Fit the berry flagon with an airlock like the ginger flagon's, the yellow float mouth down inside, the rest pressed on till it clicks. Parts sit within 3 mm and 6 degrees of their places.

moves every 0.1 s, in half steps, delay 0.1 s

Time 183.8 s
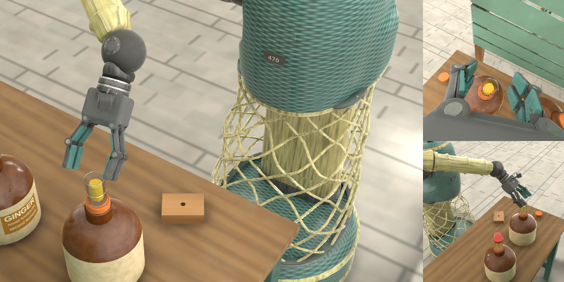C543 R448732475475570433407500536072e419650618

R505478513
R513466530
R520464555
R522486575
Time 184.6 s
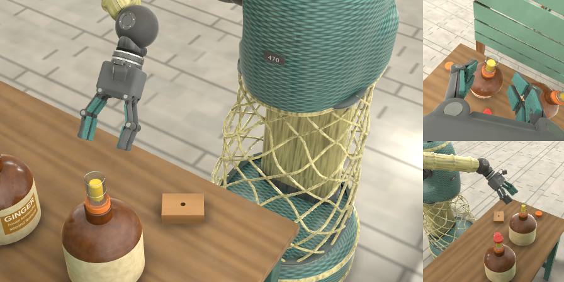C543 R453732495474570433407500536072e415648634

R502594559502504500500
R499598553502506500500
R496598548502506500500
R497598544502506500500
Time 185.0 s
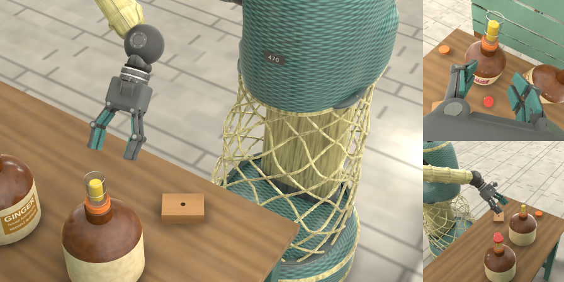C543 R454752509472570434408500539072e408658636

R497602542502506500500
R494602538500504500500
R493600532500504500500
R493584524
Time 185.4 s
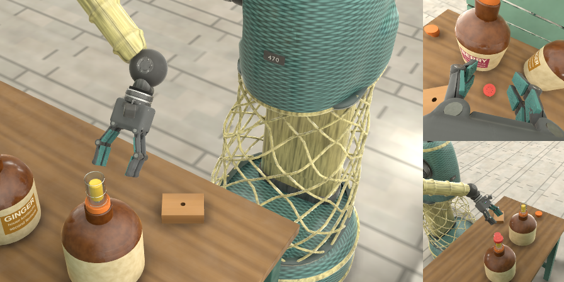C543 R453774518470571436409500542072e401671633

R496560511
R497534505
R498516500
hold
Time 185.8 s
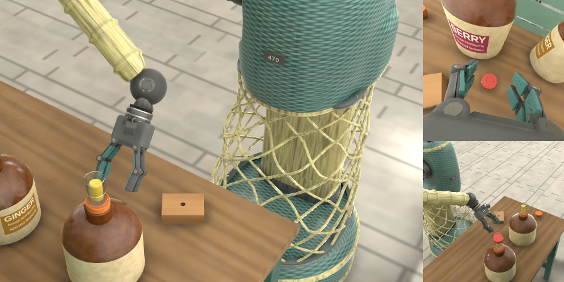C543 R451788521469571436410500543072e398680629

hold
hold
hold
hold
R498520490
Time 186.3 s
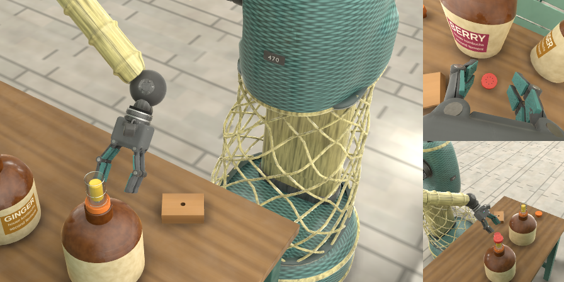C543 R451788521469571436410500543072e398681629

R494538483
R491546477
R491542479
R495534485
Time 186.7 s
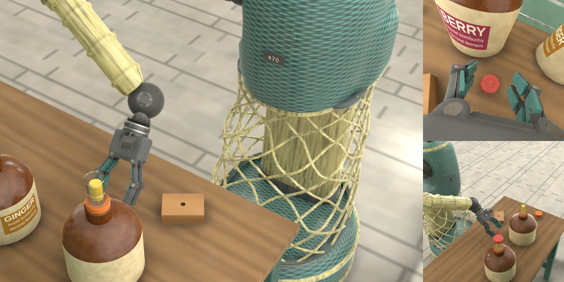C543 R450796517469571436410500543072e397685625

R496522491
R497512495
hold
hold
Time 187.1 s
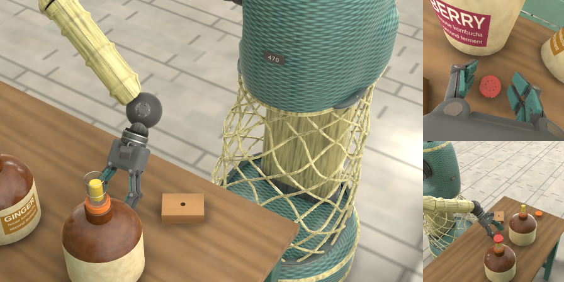C543 R449801515469571436410500543072e397689621

hold
hold
R500500500500500500460
R502500500500500500460
R502500500500500500460
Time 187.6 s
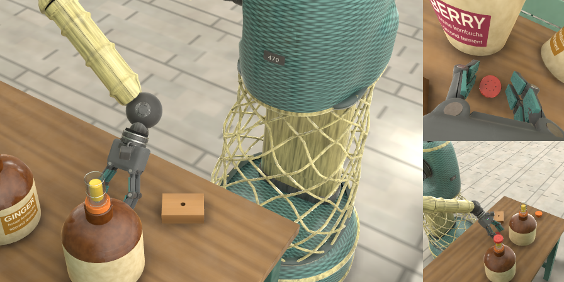C543 R449801515469571436410500543057e397689621

R500498500500500500460
R500496500500500500490
R502484500500500500490
R502468500500500500490
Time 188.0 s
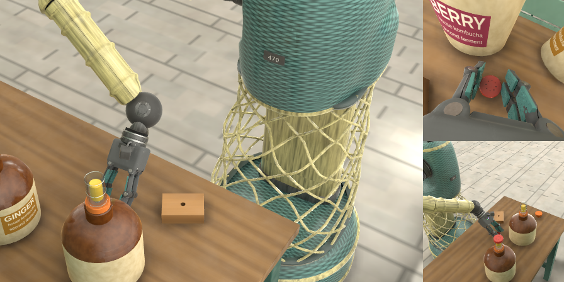C543 R449800515469571436410500543045e397689622

R502442500
R503420497
R506406490
R509404486
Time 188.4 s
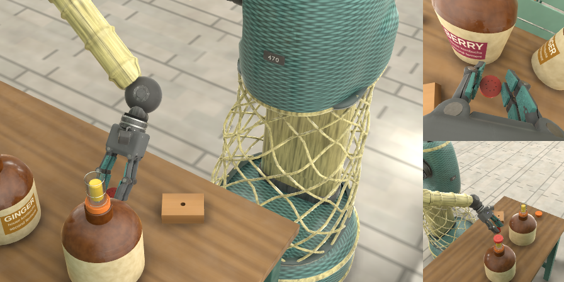C543 R449786515470571436410500543045e399681626

R513406477498498502500
R516410468495496503500
R515412458493496504500
R515412454493496504500
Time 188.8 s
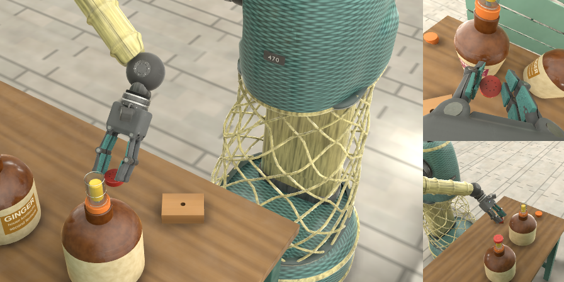C543 R452766509470569434409500542045e404668630

R513412454493494504500
R509410457491494504500
R506410460490494502500
R504410460492494502500
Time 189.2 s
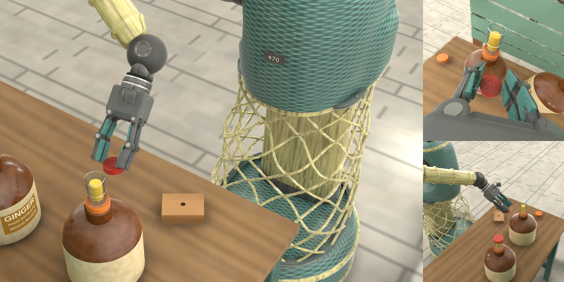C543 R454747499471564429408500538045e409659630

R500412461495496503500
R499422465495498503500
R498446472
R497468478
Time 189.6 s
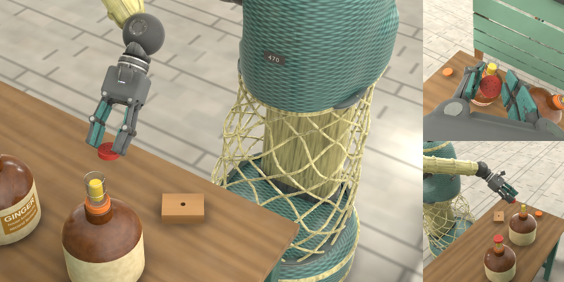C543 R454729491471560426407500536045e413651632

R499486484
R498494492
hold
hold
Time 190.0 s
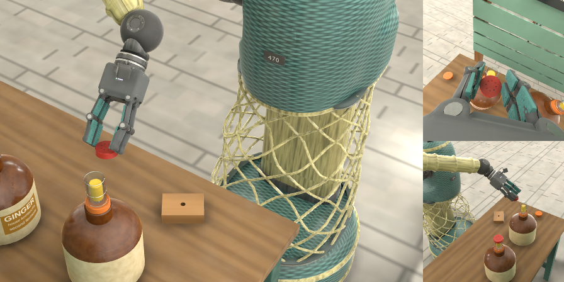C543 R453726488471560425407500536045e415649631

hold
R502500500
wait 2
R493504479
R485506458498500500500
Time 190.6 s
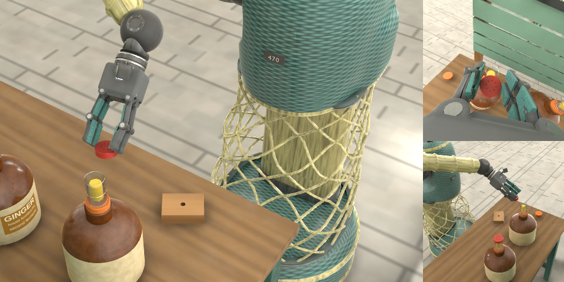C543 R453726489471560425407500536045e415649631

R482512447
R483514450
R489514468498500500500
R494512483
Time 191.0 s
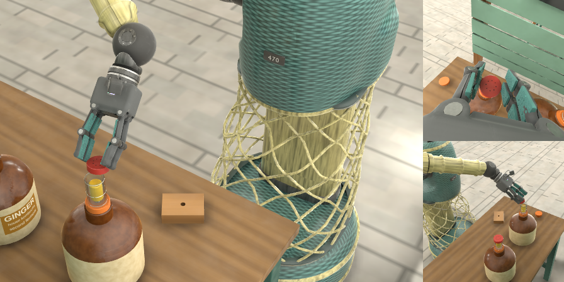C543 R450729479471560425407500536045e416651623

R498512492
R499508496
R499504496
R499502496
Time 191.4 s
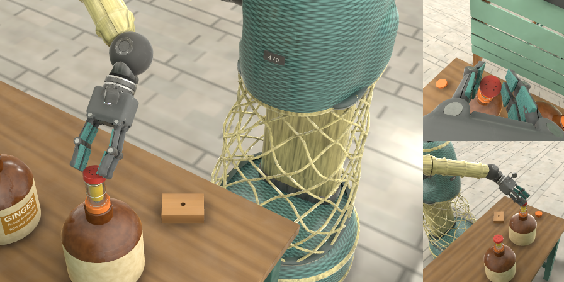C543 R449732476471559425407500536045e415653621

R499504496505500497500
R499504496513500495500
R499502496517500494500e524476489
R501502496517500494500
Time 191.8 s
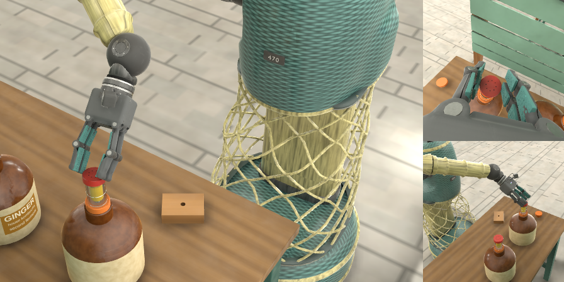C543 R448732475473563427407501536045e417652620

R502504498
R500508498503500497500
hold
hold
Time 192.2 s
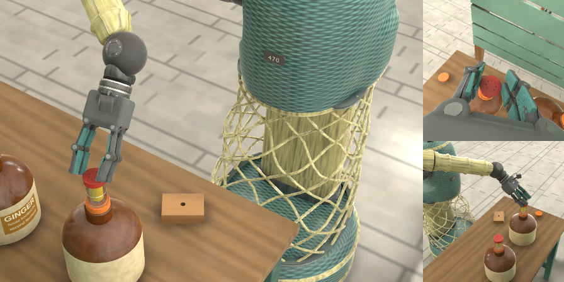C543 R448733475475570433407501536045e419650618

hold
R500510500
R500518498
R500522498
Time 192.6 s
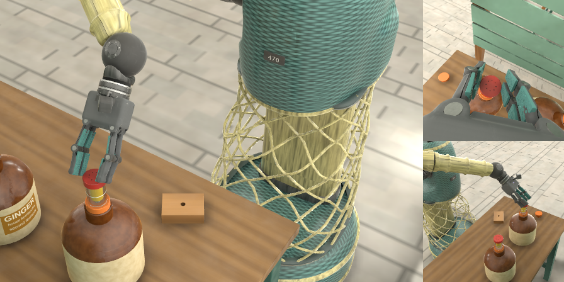C543 R448734475475569433407501536045e419650618

R499528496
R497532497
R499532496
R499528496
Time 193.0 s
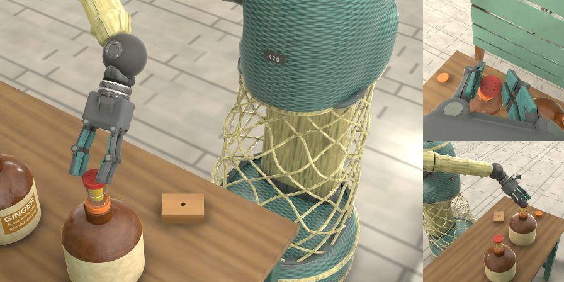C543 R448734475474569432407501536045e419650617

R499520496
R500518498
R500516498
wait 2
R500514498502500500531
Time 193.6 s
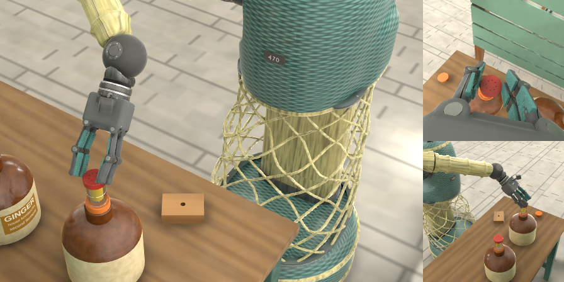C543 R448735475474569432407501536045e419651617

hold
hold
R502498500
hold
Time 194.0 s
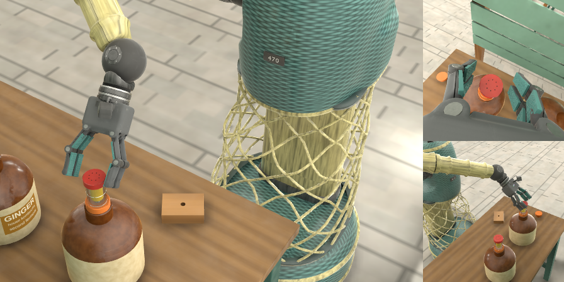C543 R448737474475570433407501536076e419651617

hold
R503496503
R504484509
R509470523
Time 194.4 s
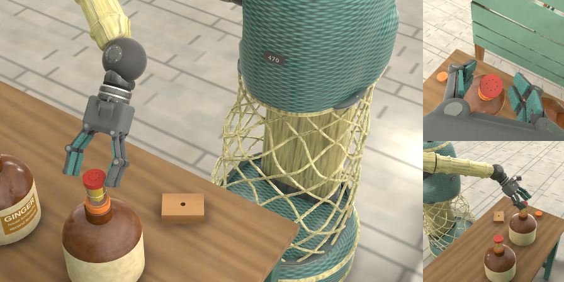C543 R448736475475570433407501536076e419651617

R514462538
R520460553
R526464566
R530474573
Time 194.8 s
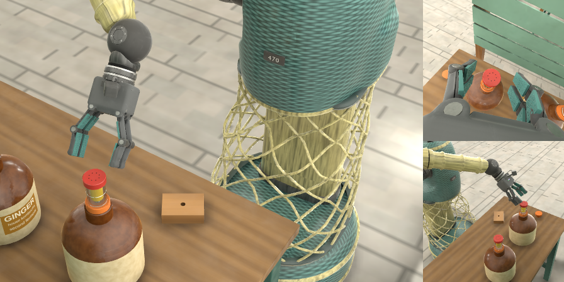C543 R451729482475569433407501536076e419647625

R530484573
R523494560
R517498541
R509500523
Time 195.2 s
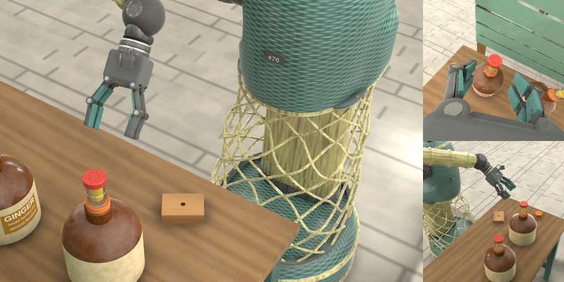C543 R457724497475569432407501536076e418644637

R504502509
hold
hold
hold
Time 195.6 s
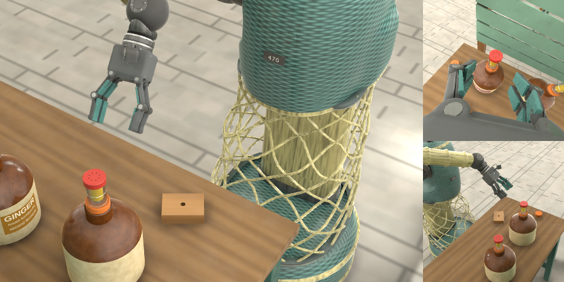C543 R458724501475569433407501536076e418643639

hold
hold
hold
hold
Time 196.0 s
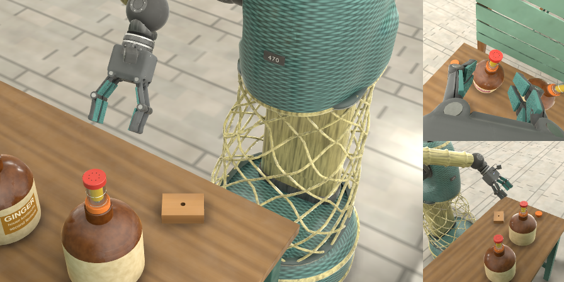C543 R458724500475570433407501536076e418643639

hold
hold
hold
hold
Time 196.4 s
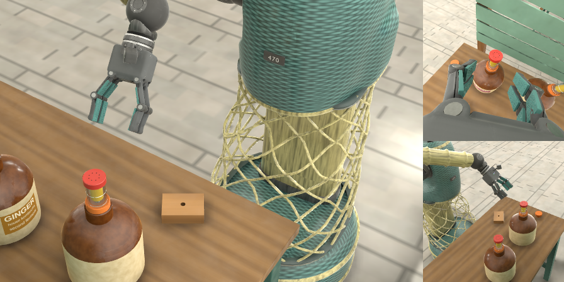C543 R458724500475570433407501536076e418643639

done
